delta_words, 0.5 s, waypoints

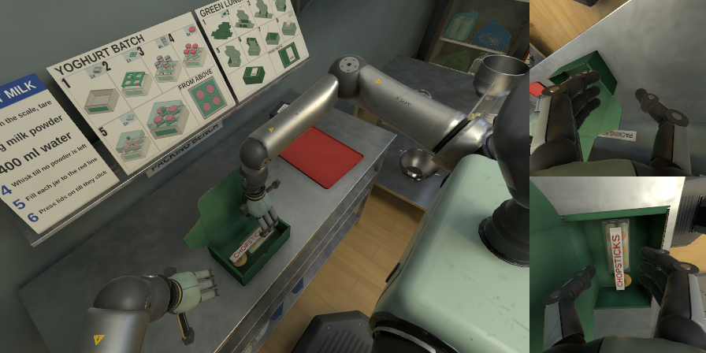R -51 766 477, -1 100 1, 75 1 -67, 64, tips 0 -42 145, 23 40 147, 0 40 147, -23 40 146. L -193 689 235, 9 93 37, -94 20 -28, 52, tips 0 36 145, 23 -34 147, 0 -34 147, -23 -34 147. Base. Camera 886, -3 76 65, 100 4 0

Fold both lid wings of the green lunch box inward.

R right 25 up 77 away 44 tipnear 3 tipleft 6 close 14t500507500i500491500m500491500r500491500 L left 11 up 26 away 74 tipnear 1 cw 29 tipleft 6 close 8t500498500i500503500m500502500r500502500
